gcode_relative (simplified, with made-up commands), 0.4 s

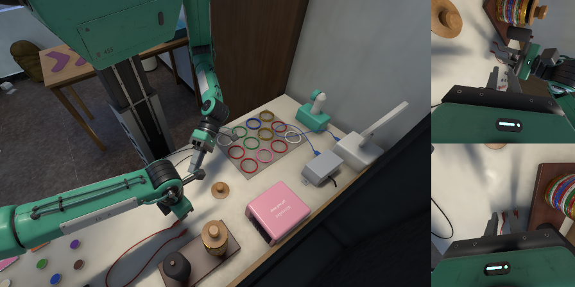R 374 -154 864, 1 0 -100, 100 -2 1, 24. L 327 -47 936, 32 -82 -47, 17 -44 88, 21. Base. Camera 634 -213 1479, -47 42 -78, 70 71 -5

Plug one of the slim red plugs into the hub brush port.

T1 G91 G1 X-3.0 Y-10.5 Z-20.5 A-0.4 B0.4 C0.0 S23.8
